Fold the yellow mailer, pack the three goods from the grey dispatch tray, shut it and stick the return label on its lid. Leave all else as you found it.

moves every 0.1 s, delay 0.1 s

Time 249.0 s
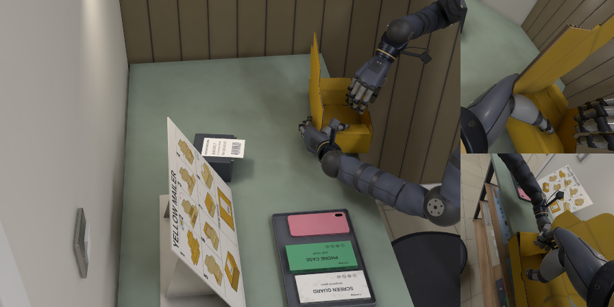C541 R600776625485599501440492420057t515510624i521583626m504583625r488583622l473586610e669747706 L573789621551520584586487451096t518509623i521396625m504393625r488393622l472395602e625764513

R495501483505473504500
R495501484505474504500
R494501483505474504500
R494501484505473504500
R495501484506473505500
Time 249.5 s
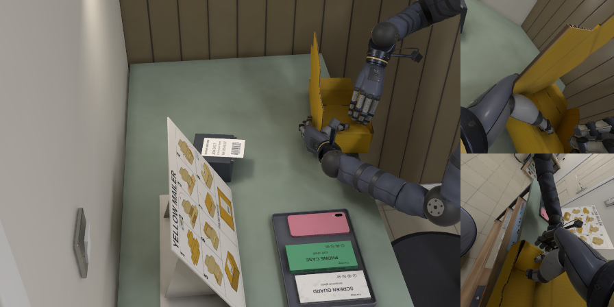C541 R597776616477597502486498401057t515510624i521583626m504583625r488584622l473586610e654745703 L573789621551520584586487451096t518509623i521396625m504393625r488393622l472395602e625764513

R495501484506474505500
R496501488504481503500
R498500494501491501500
hold
R501500501500500500500
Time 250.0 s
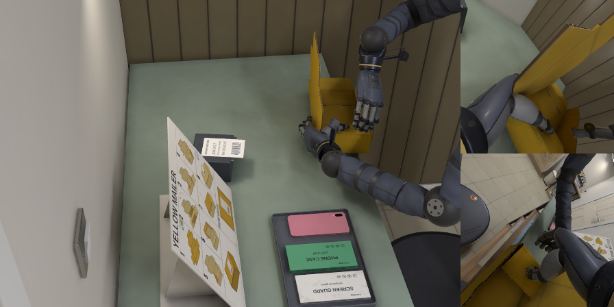C541 R595777610471596500518506402057t515510624i521583626m504583625r488584622l473586610e642743699 L573789621551520584586487451096t518510623i521396625m504393625r488393622l472395602e625764513

hold
R500508500
R500519500500501500500
R500527500
R500529500500502500500
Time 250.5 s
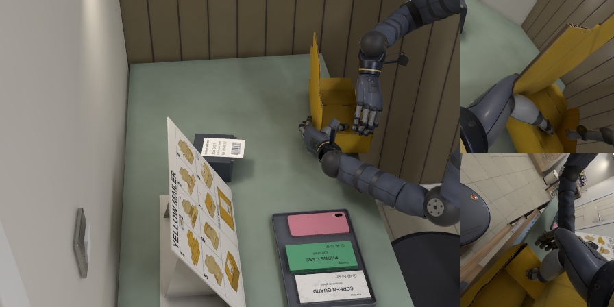C541 R595782610471596500518506402057t515510624i521583626m504583625r488584622l473586610e644744698 L573789621551520584586487451096t518510623i521396625m504393625r488393622l472395602e625764513

R501522500
R501510500
Lt498499500
Lt497499500
Rt501501500i500499500m500499500r500499500
R500503500t501506500i500495500m500495500r500495500l500496500 Lt501499500
R499506499
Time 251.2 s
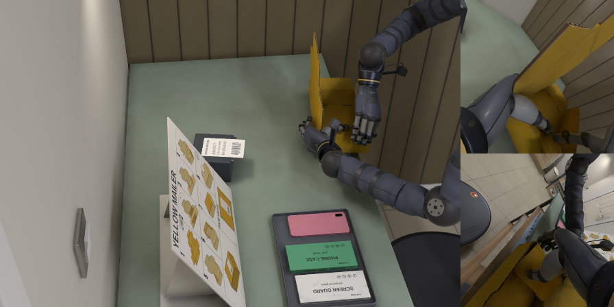C541 R595789610471596501516506401057t514511624i521583626m504583625r488583622l473586610e647747697 L573789621551521584586487451096t516509623i521396625m504393625r488393622l472395602e625764513

R500508499t501500500i500495500m500495500r500495500 Lt496499500
R500509499i500495500m500495500r500495500l500497500 Lt500499500
R500509499i500494500m500495500r500495500l500497500
R500509498i500494500m500495500r500495500l500497500 Lt501500500
R500509498i500494500m500495500r500494500l500497500
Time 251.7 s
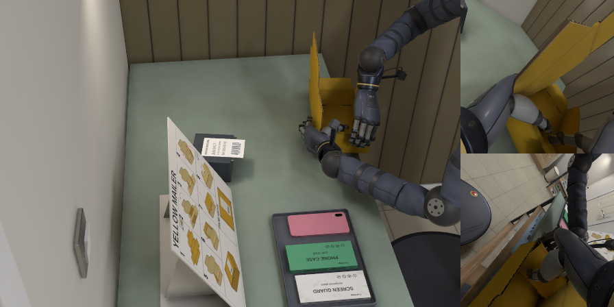C541 R595792610471596501516506401048t514511624i521575626m504575625r488576622l473580610e647748697 L573789621550521584586487451096t517508623i521396625m504393625r488393622l472395602e625764513

R500509499i500494500m500495500r500494500l500497500
R500509499i500494500m500495500r500494500l500497500
R501510499i500497500m500495500r500494500l500497500 L500498500t495500500
R500510499i500500499m500495500r500494500l500497500 L500497500
R500510499m500495500r500494500l500496500 L500497500
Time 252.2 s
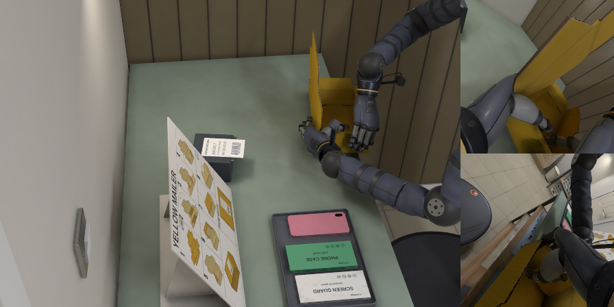C541 R595797609471596501516506401042t514510624i521567626m504567625r488567622l473575610e648749695 L573789621550521584586487451096t517508623i521396625m504393625r488393622l472395602e625764513

R500507499m500495500r500494500l500496500 L500498500t498500499
R500503499i500501500m500495500r500494500l500496500 L500498500t502500499
Rt501513500i500497500m500498499r500500499l500491500 Lt498500499
R500500499t502529495i499489497m500495497 L500499500t502500500
Rt503542489i499482495m501492496 L500499500t500501501
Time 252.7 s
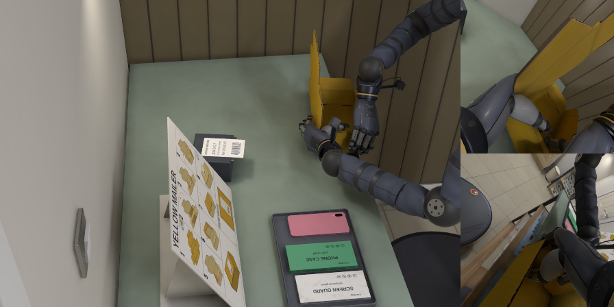C541 R595799608471596501516506401039t515511624i521568625m504562626r488559622l472569610e649750695 L573788621550521584586487451096t515508622i521396625m504393625r488393622l472395602e625764512

Rt503537488i499482494m501489495r500496499 L500498500t498501500
R500499499t502527490i500479493m501484495r500496499l500497500
Ri500479492m500484494l500493500 Lt501501499
Rt502520491i499481493m500485495r500497499l500491500 L501499500t497501499
R499499500t502524489i497480492m501485494l500491500
